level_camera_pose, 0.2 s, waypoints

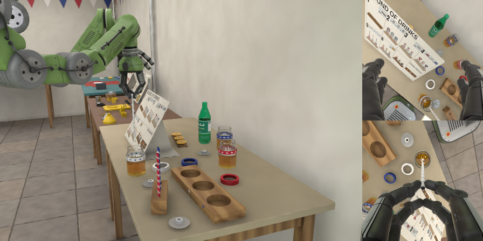R -190 208 1220, 1 100 8, -100 0 9, 3, tips 18 -8 147, 18 10 147, -18 6 145, -18 -6 145. L -201 128 1431, 44 85 29, 83 -26 -49, 126, tips 18 74 147, 18 -74 147, -18 -74 147, -18 74 147. Base. Camera 543, 0 25 97, 100 1 0
R452552555501600508400500509003t500500500i500500500m500500500r500500500 L450532608544585529583474451126t500500500i500500500m500500500r500500500 B500500500

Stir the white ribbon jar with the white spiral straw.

R453555555501600508400500509000t500507497i500490496m500494497r500506497
